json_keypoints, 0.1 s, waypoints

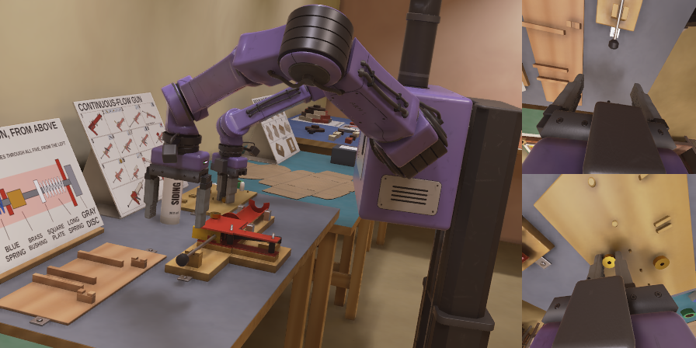R 455 -455 19, -1 0 -100, 84 -54 -1, 23. L 461 210 145, -1 -1 -100, -98 19 0, 87. Base. Camera 228 1367 492, 7 -98 -21, -99 -10 12
{"right": {"points": [456.1, -454.7, 139.1, 437.0, -443.0, 19.3, 473.3, -466.3, 19.0]}, "left": {"points": [461.3, 211.0, 264.9, 407.9, 219.9, 145.1, 513.3, 199.8, 144.7]}, "base": [0.0, 0.0, 0.000]}

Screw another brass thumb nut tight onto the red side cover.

{"right": {"points": [455.7, -454.2, 143.1, 440.3, -445.3, 23.2, 470.0, -464.0, 23.1]}, "left": {"points": [462.2, 212.8, 265.1, 408.6, 220.7, 145.3, 514.1, 200.7, 144.9]}, "base": [0.1, 0.0, 0.001]}
